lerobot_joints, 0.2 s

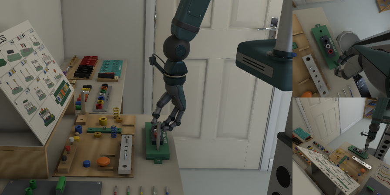R joints -86 44 117 19 168, 96 450 108, -9 60 -80, 12 -79 -60, 25, tips 15 27 124, 24 66 125, 6 69 125. Torso joints 770. Base. Camera -768 759 558, 89 -27 -37, -28 -96 3
{"j1.pos": -86.4, "j2.pos": 44.2, "j3.pos": 116.6, "j4.pos": 19.1, "j5.pos": 167.9, "grip.pos": 26, "thumb_x.pos": 15.2, "thumb_y.pos": 27.4, "thumb_z.pos": 124.1, "index_x.pos": 23.9, "index_y.pos": 65.6, "index_z.pos": 125.3, "middle_x.pos": 6.5, "middle_y.pos": 68.6, "middle_z.pos": 124.8, "t1.pos": 770.5, "forward.pos": 0.0, "left.pos": 0.0, "turn_left.pos": 0.0}

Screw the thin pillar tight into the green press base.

{"j1.pos": -86.3, "j2.pos": 44.4, "j3.pos": 116.5, "j4.pos": 19.1, "j5.pos": 166.8, "grip.pos": 24, "thumb_x.pos": 15.7, "thumb_y.pos": 27.9, "thumb_z.pos": 124.1, "index_x.pos": 23.9, "index_y.pos": 66.3, "index_z.pos": 125.3, "middle_x.pos": 5.9, "middle_y.pos": 66.6, "middle_z.pos": 124.9, "t1.pos": 770.4, "forward.pos": -0.1, "left.pos": 0.0, "turn_left.pos": 0.0}
